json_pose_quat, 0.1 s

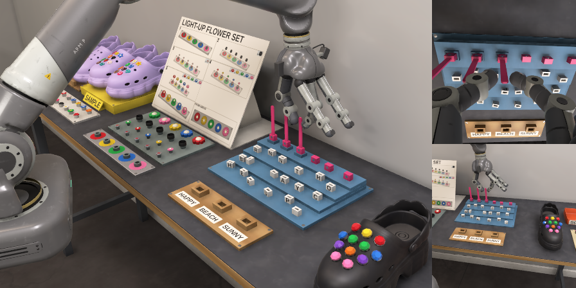R 706 175 125, 2 -5 -100, 38 -92 5, 16, tips 0 -21 176, 30 123 159, 0 18 178, -30 123 159. Base. Camera 277 -920 666, 18 87 -45, 97 -23 -7
{"arm": {"position": [0.706, 0.175, 0.125], "rotation": [0.027, 0.980, 0.196, 0.005], "gripper": 0.016, "thumb": [0.000, -0.021, 0.176], "index": [0.030, 0.123, 0.159], "middle": [0.000, 0.018, 0.178], "ring": [-0.030, 0.123, 0.159]}, "base": [0.000, 0.000, 0.000]}

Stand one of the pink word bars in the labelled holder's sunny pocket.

{"arm": {"gripper": 0.009, "thumb": [0.000, -0.016, 0.176], "index": [0.030, 0.125, 0.156], "middle": [0.000, 0.014, 0.178], "ring": [-0.030, 0.125, 0.157]}}
